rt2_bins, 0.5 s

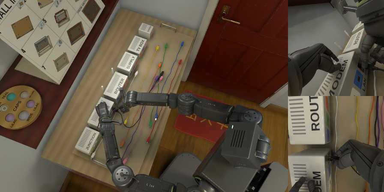R 677 57 53, 46 70 -55, -11 -56 -82, 1, tips 9 31 103, 13 51 106, 5 38 53, -9 36 47, -18 35 43. L 718 104 108, 41 -26 -88, -74 47 -48, 0, tips 13 -31 103, 13 -51 106, 5 -37 63, -8 -34 55, -18 -33 50. Base. Camera 238 367 1397, 25 -33 -91, -76 -65 3

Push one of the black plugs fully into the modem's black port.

0 130 123 128 134 105 142 255 128 131 126 129 124 124 128 128 128 128 128 128 128 128 128 128 128 128 128 128 128 161 129 127 128 128 128 128 128 128 128 128 128 128 128 128 128 128 128 128
